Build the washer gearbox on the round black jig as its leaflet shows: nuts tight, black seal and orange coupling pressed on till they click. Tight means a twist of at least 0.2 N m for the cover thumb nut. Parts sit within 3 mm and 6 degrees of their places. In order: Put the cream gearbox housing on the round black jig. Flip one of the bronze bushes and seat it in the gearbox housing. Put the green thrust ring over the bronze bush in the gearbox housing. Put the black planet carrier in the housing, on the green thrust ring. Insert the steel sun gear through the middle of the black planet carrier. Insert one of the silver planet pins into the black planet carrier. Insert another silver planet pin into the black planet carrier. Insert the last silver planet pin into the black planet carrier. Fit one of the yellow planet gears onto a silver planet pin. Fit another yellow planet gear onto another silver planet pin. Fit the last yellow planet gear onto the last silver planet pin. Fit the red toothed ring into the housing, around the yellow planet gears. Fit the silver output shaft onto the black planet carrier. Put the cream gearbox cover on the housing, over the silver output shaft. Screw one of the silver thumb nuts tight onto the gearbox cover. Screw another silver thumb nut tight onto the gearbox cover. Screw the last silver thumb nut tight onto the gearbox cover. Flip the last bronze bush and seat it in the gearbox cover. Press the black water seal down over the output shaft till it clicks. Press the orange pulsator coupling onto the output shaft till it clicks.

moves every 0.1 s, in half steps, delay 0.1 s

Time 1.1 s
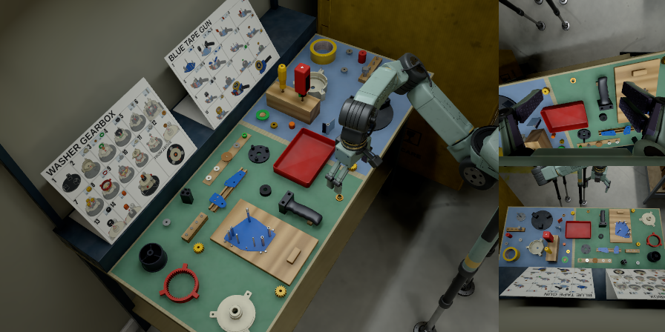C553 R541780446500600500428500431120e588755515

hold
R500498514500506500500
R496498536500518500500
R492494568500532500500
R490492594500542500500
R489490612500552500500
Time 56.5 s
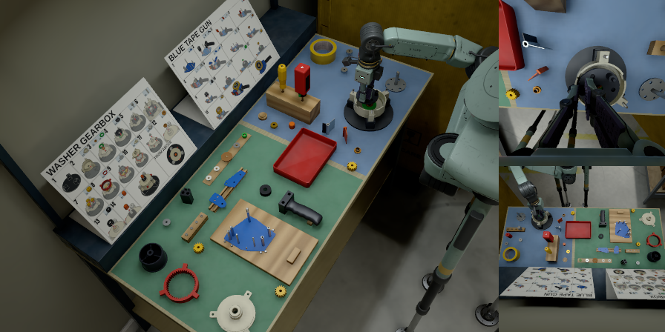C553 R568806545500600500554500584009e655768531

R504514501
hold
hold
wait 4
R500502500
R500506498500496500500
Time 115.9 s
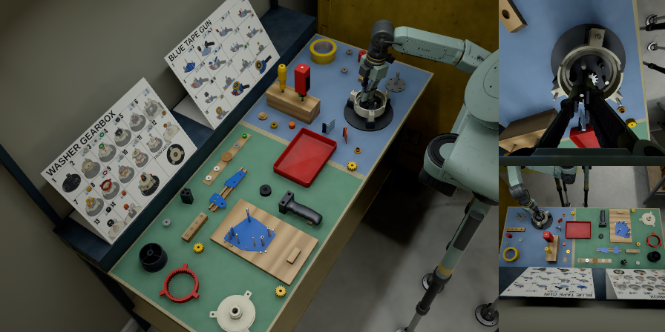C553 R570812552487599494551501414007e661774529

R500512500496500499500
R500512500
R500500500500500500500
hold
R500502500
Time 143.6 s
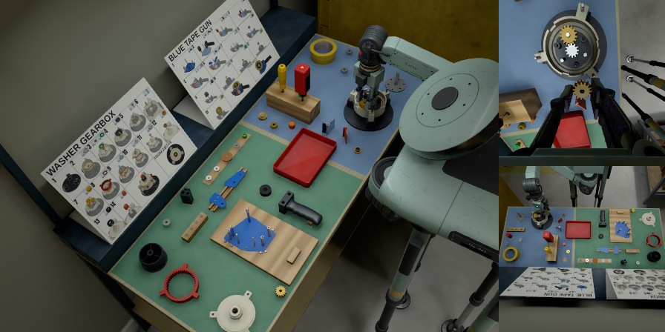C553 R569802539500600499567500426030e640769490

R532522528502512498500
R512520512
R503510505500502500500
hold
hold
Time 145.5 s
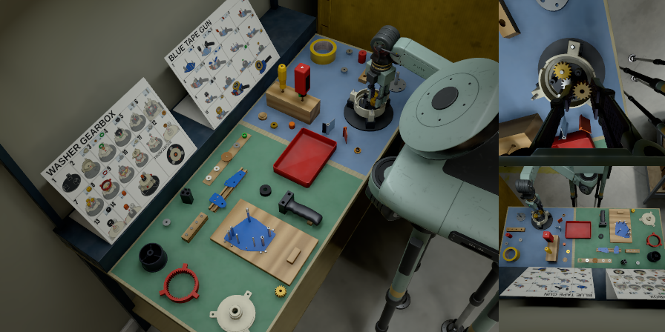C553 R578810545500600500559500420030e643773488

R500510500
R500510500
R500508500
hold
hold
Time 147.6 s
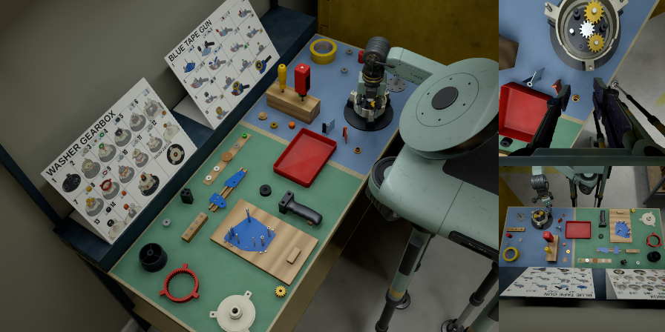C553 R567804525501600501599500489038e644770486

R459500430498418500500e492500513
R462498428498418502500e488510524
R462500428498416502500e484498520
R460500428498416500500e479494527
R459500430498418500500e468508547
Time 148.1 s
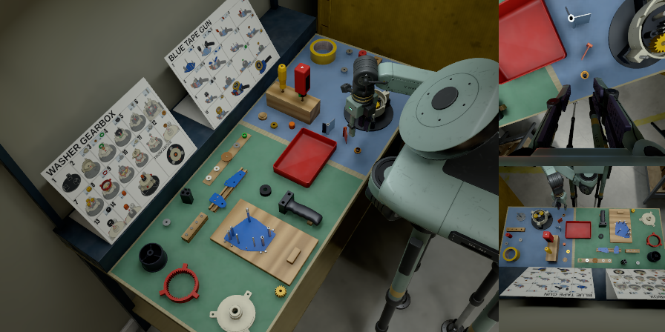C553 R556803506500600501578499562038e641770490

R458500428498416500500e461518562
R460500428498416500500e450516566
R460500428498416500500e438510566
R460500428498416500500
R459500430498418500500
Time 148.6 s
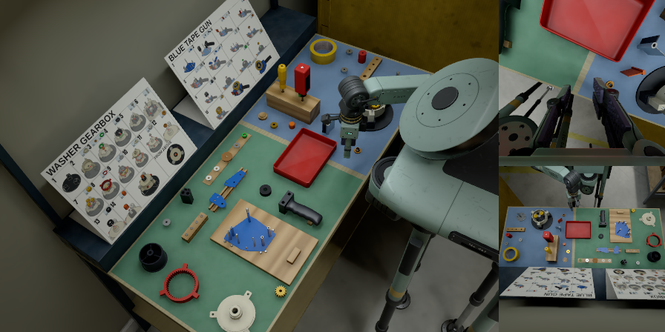C553 R546803486500600501512499599038e628772505

R459500430498418502500
R459500430498418502500
R458500426498416500500
R460498428498418500500
R460498428498416500500e371484529
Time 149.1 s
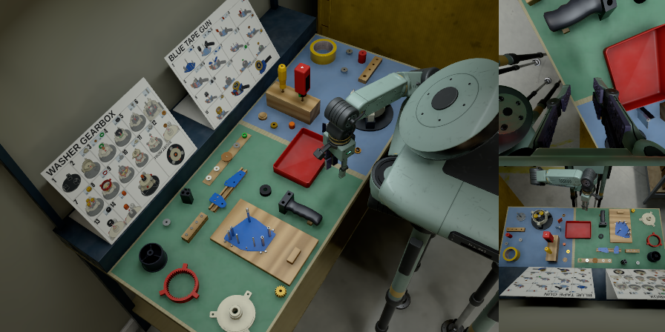C553 R535803467500600501439499579038e602771520

R460500428498416500500
R459500430498418500500
R458500428498418500500
R460500428498418500500
R459500430500418500500
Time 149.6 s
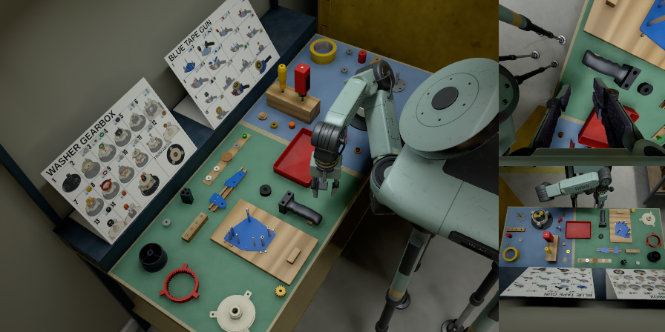C553 R524803448500600501401500513038e565767524

R461500430500418502500
R459500430498418502500e382506457
R459500430498418500500
R460500428498418500500
R460502428498416502500
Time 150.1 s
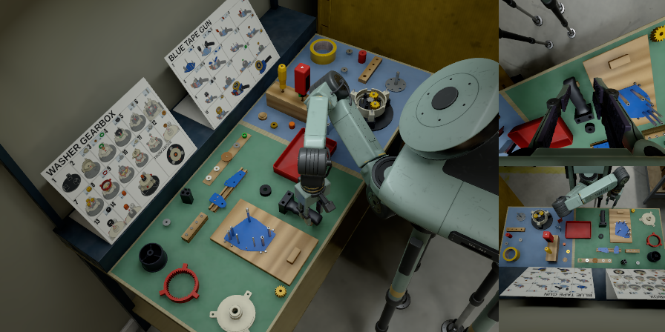C553 R513803429501600501420501440038e531767514

R460502428500416502500
R462500428500416502500e427502431
R462500428500418500500e442494435
R461500430498418500500e443506433
R459502430498418502500e452500435
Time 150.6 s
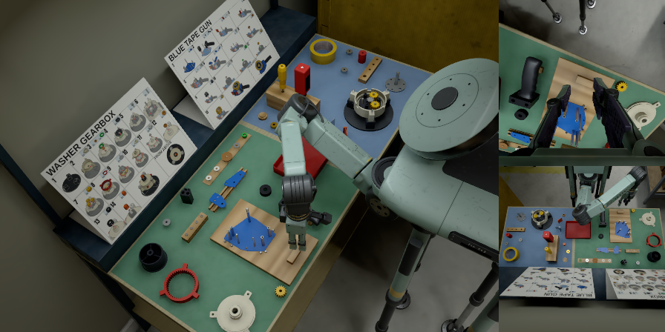C553 R503803409501600501486501401038e507770495

R459520432498418502500e458508438
R459550430500418502500e457520442
R461572434498422502500e464524449
R465574443498432502500e469532458
R477562459498450502500
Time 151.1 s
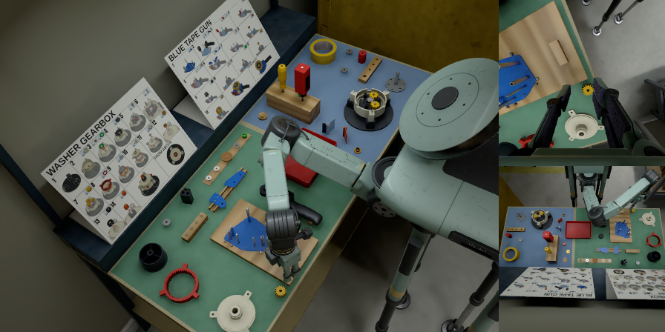C553 R492813390501600501558500419038e494774477

R486550477498472502500
R493530493498490502500
R498512500
hold
R500500500500500500500
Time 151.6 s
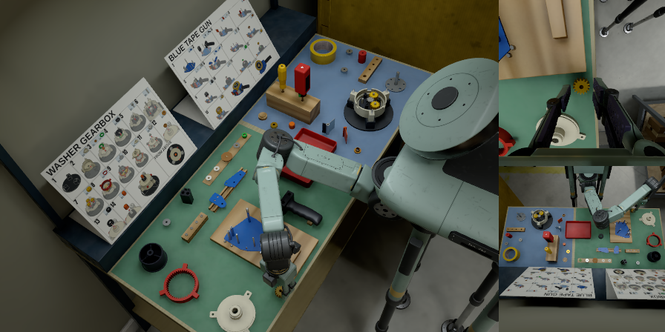C553 R489823385500600500576500435038e490780473

hold
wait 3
R498510502500500500510
R498522502
R498524502
R498518500
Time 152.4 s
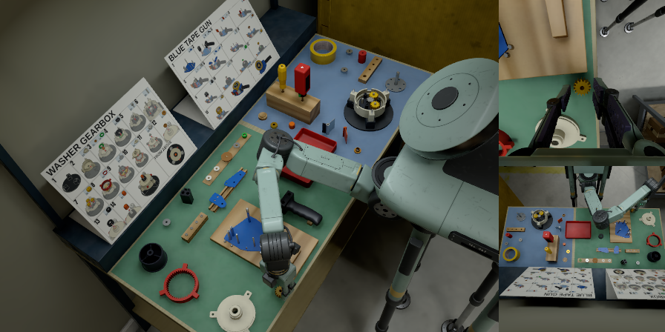C553 R489826385500600500576500435038e490782473

R500508500
hold
R500500500
hold
hold
hold
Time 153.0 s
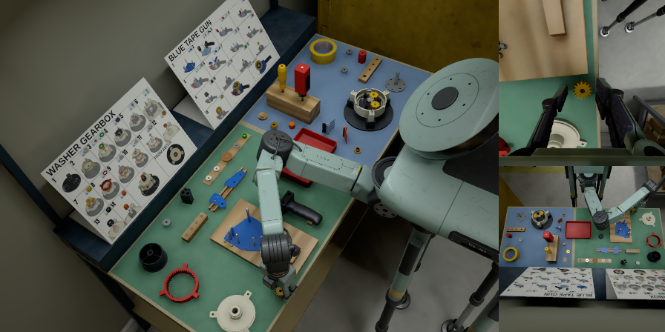C553 R488828385500600500576500435048e490783474

R500500500500500500475
hold
hold
hold
hold
hold
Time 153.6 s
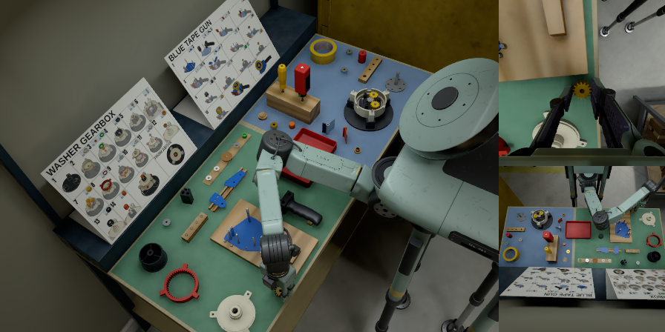C553 R488828385500600500576500435031e490783474

hold
hold
R500500500500500500490
hold
R501488504500502500500
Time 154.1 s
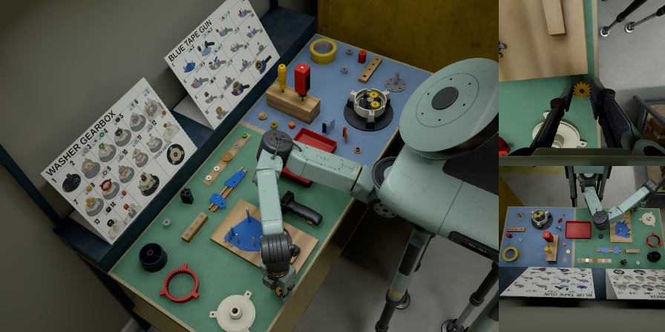C553 R488828385500600500576500435030e490783474

R505466509500504500500
R510438522500510500500
R518414538500516500500
R525400555500522500500
R532396564500526498500
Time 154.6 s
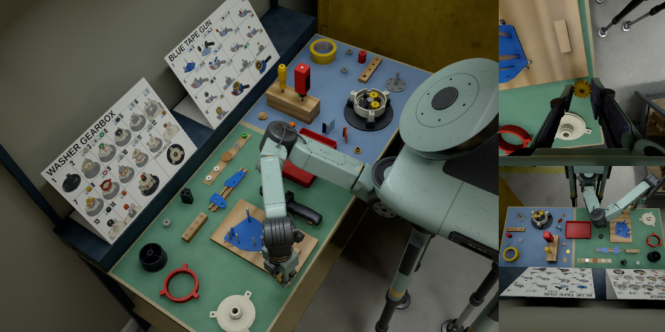C553 R491813391500600499570500429030e493777477

R539418580500532498500
R549456602500540498500
R555488615502546498500
R558500622502548498500e597508608
R559502620500548498500e608518604
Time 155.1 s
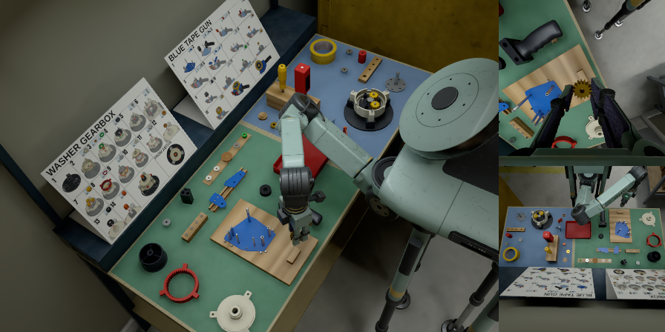C553 R503799416499600499542500409030e509770498

R560504622501550496500e621526600
R559504620503548496500
R557504617503548496500
R559504620502548498500e641550565
R559504620502548498500e670536550
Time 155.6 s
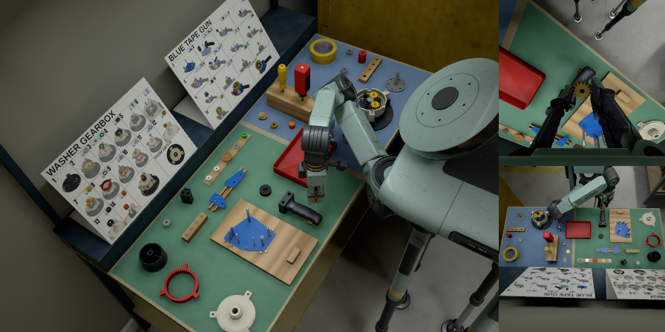C553 R519800448499600499498499400030e541779523

R559504620502548498500e704514527
R559504620500548498500e718502497
R560504622500548498500e718500471
R557504617502548498500e689498449
R557504619502548498500e668488430
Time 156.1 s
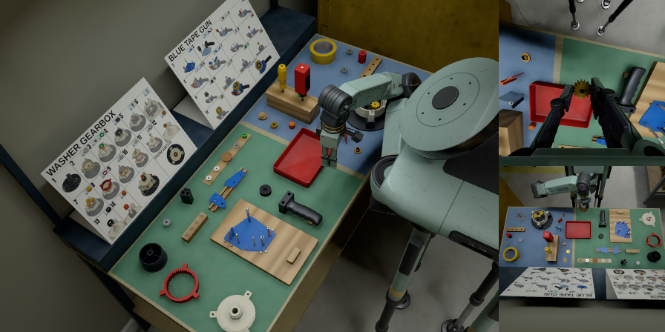C553 R534801480500600499455499411030e594784527

R557504619502548500500e651474412
R558504622502548500500e633452397
R560504624504548501500e605432388
R560504624504548501500e573428397
R559504620504548501500e540456434
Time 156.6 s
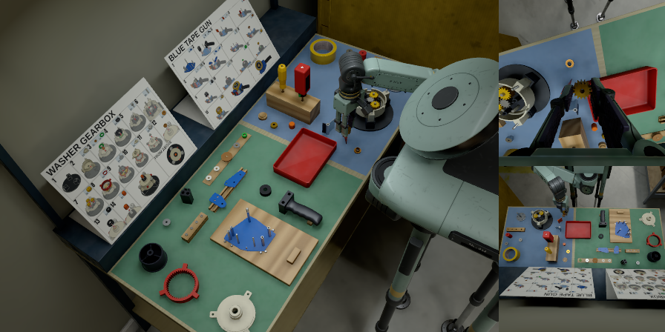C553 R550802512500600498421499439030e631775504

R558504622504548499500e517484471
R558504624502548498500e505498493
R555506615502546498500e498500502
R549506602502542498500e495498505
R536512575504530499500
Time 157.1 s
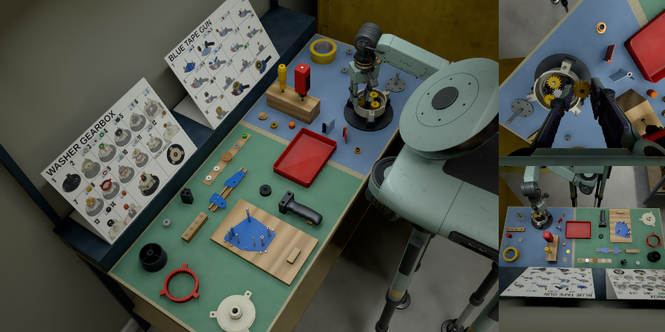C553 R565803543500600498403499478030e636770496

R519520544504516499500
R508520522502508498500
hold
R500502502
hold
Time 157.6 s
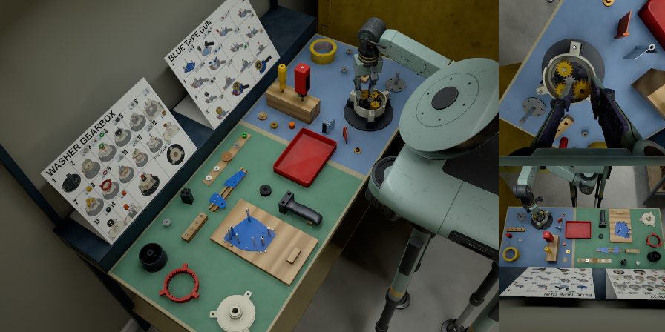C553 R569806551500600500401500489030e636771497

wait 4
R500504500
R500506498
R500508498
R498508498500502500500
R498510500
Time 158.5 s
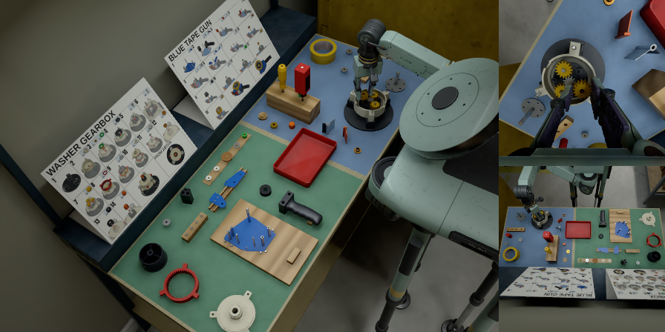C553 R569807551500600500401500489030e636771497

R500510500
R500512500
R500512500
R500512500
R500510500
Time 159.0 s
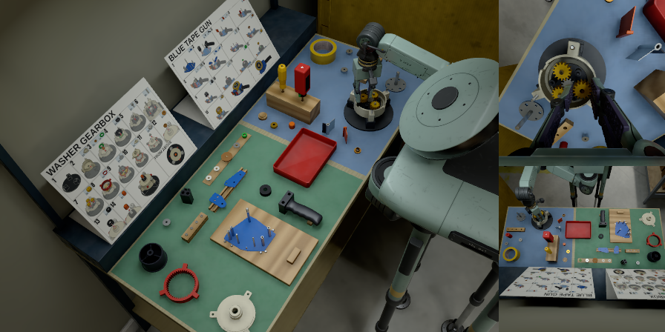C553 R568810551500600500401500490030e636773497

R500510500
R500510500
R500508500
hold
hold
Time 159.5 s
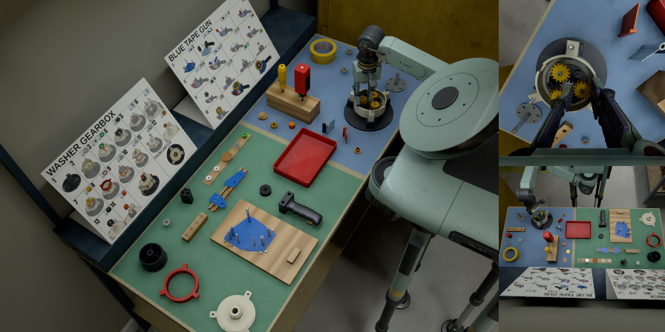C553 R568813551500600500401500490030e637774497

R500502500500500500510
R500502500500500500508
hold
hold
R500500500
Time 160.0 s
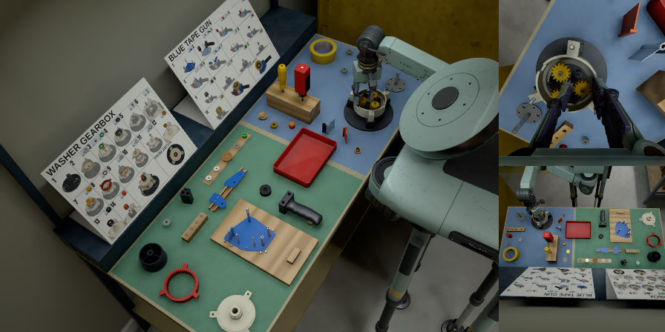C553 R568813551500600500401500490038e637774497

R500492500
R500482500
R500486500
hold
R500500500
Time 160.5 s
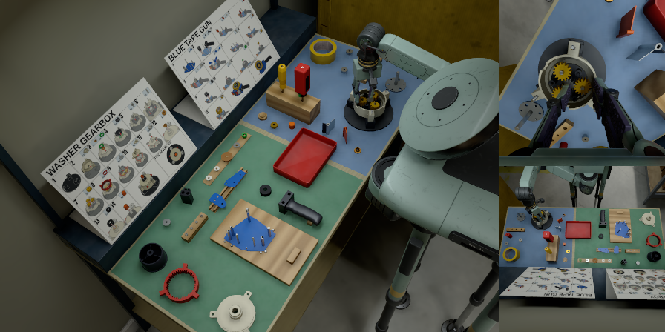C553 R568810551500600500401500490038e637773497

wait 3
R485490483500500500540
R465482466500502500540
R443482443500504500540e486472500
R427490427498504502540e481470503
R414492412498504502540e475482516
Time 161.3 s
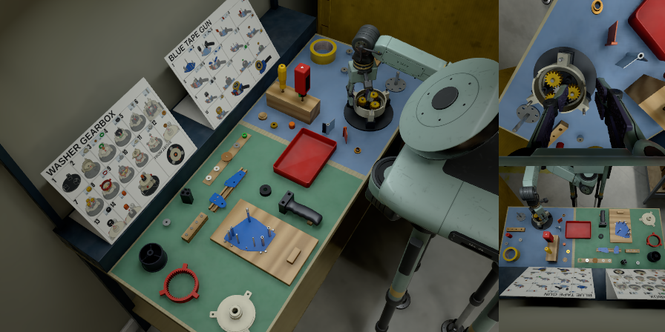C553 R562808544500600500400500491050e635770497

R410492407500506500540e466494533
R409494405500506500540e454496543
R409494405498506502540e445500549
R408494407498504502500e432496551
R407492405498504502500e417494555
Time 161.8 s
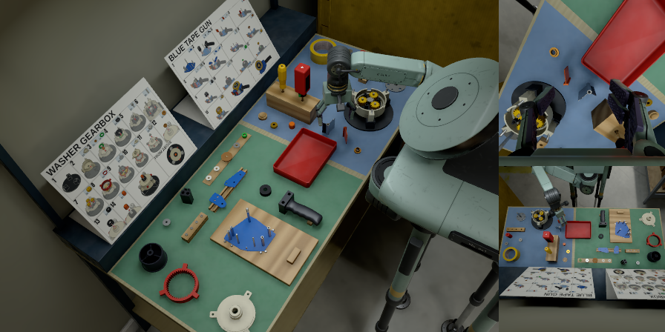C553 R538806520500600500400500496094e625766505

R410492407498506500500e405500559
R409494405498506500500e396488549
R408494407498506502500e388486539
R407492405500504502500e379480530
R408492407500504502500e372488525
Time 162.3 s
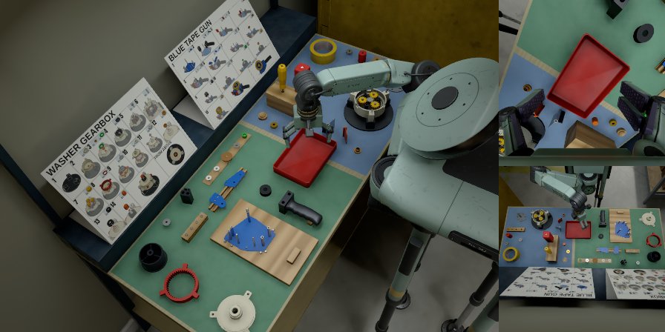C553 R514804495501600500400501501116e598763518

R407492405498506502500e357500520
R408494407498506502500e357502508
R408494407500504502500e355506495
R407494405500504502500e360498478
R407494405498506502500e359506468
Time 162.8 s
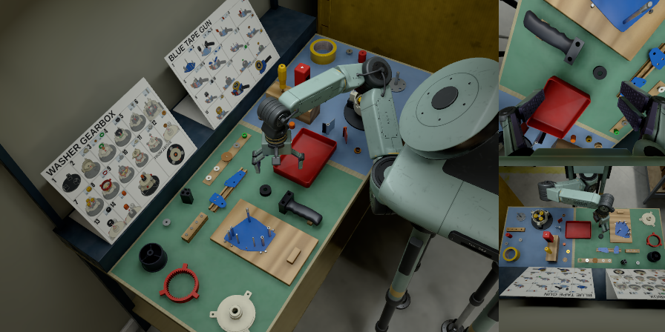C553 R490802470501600500400501506116e561761521

R410494409500506502500e374502456
R406494407500506502500e372506443
R406496407500506502500e381512437
R407500405
R406508407500504502500
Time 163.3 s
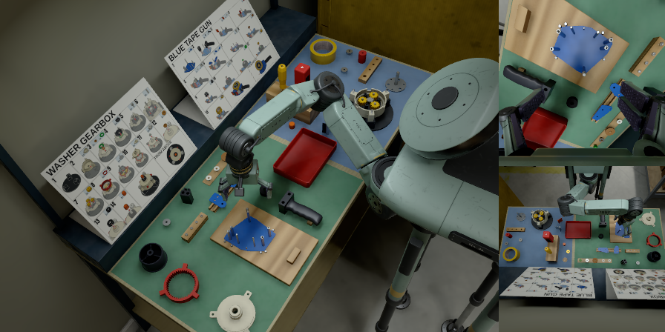C553 R466800444501600500401501511116e525762507

R408512409499506504500
R410518411499506504500
R410526411500506502500
R410536411500506502500
R410544411
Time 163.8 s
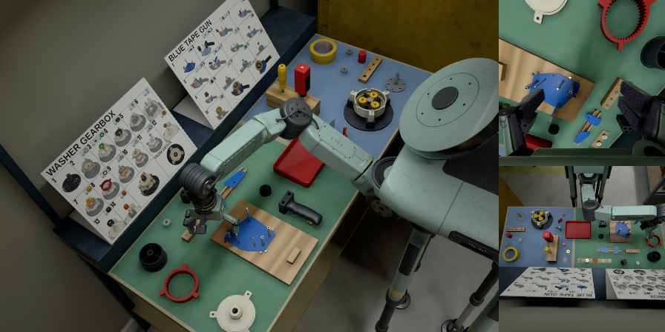C553 R442804419502600500401502516116e502763482

R413548414499504504500
R417550419501506504500
R428552433
R442556445499502504500
R464550472499502504500
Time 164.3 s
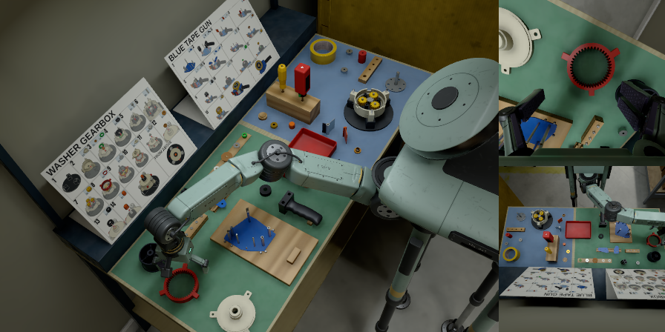C553 R420816396502600500402501520116e488772453

R487540494
R497522504
hold
hold
hold
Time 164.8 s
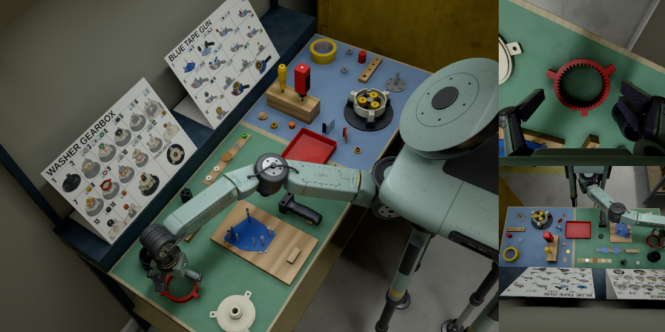C553 R416824392500600500402500521116e486777448

hold
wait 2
R500514500
R498526500
R498526500
R500520500
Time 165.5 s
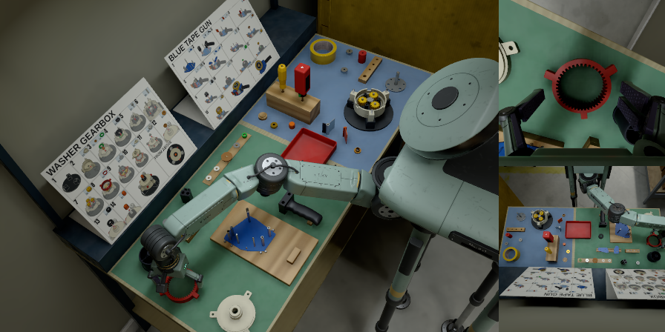C553 R416827392500600500402500521116e485778449

hold
R500504500
R500500500
hold
R500500500500500500476
hold
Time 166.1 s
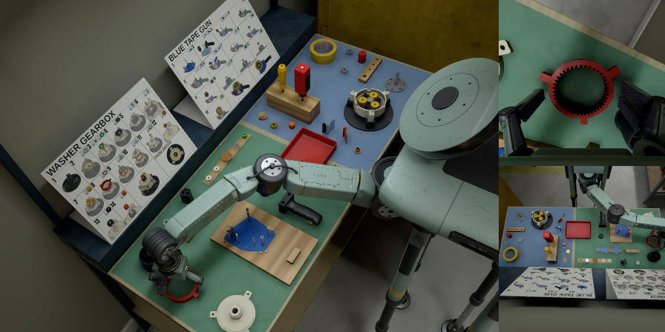C553 R416830392500600500402500521116e485779450

hold
hold
hold
hold
hold
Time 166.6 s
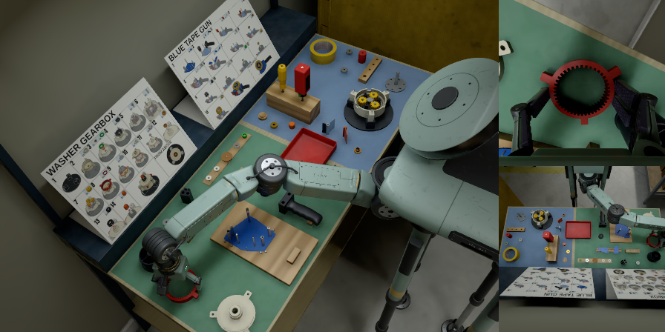C553 R416830392500600500402500521101e485779449

hold
R500498502
R505478505
R514454513
R533434532
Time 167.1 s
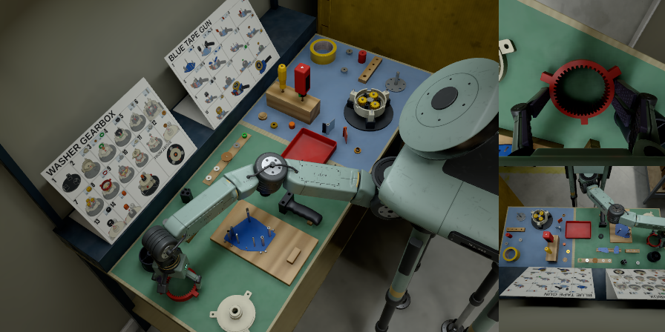C553 R416827393500600500402500521101e485778450

R550422551
R562416563
R568416566
R575426574
R580440579
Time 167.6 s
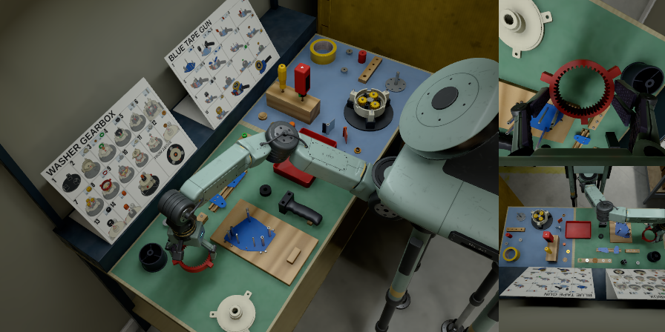C553 R431806408498600500402499521101e493766467

R587464586501498496500
R590488589
R594500593
R592502591
R594502593
